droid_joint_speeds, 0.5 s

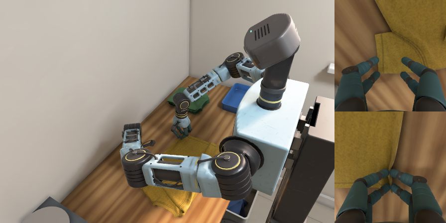R joints 73 46 -105 95 75 -65 53, 455 -214 27, 0 0 -100, 100 0 0, 0, tips 19 -9 128, 19 6 127, -19 7 127, -19 -7 128. L joints 74 15 -102 64 82 -69 19, 527 69 39, 0 0 -100, -83 56 0, 46, tips 18 31 131, 19 -31 131, -19 -31 131, -19 31 131. Torso joints 744. Base. Camera -12 647 987, 42 -65 -63, -86 -51 -4

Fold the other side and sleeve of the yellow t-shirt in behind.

[0.00, 0.00, 0.00, 0.00, 0.00, 0.00, 0.00, 1.00, 0.000, 0.000, 0.000, 0.000, 0.000, 0.000, 0.000, 0.000, 0.000, 0.000, 0.000, 0.000, -0.06, -0.03, -0.01, -0.08, -0.02, 0.05, -0.03, 0.59, 0.000, 0.000, 0.000, 0.000, 0.000, 0.000, 0.000, 0.000, 0.000, 0.000, 0.000, 0.000, 0.000, 0.000, 0.000, 0.000]
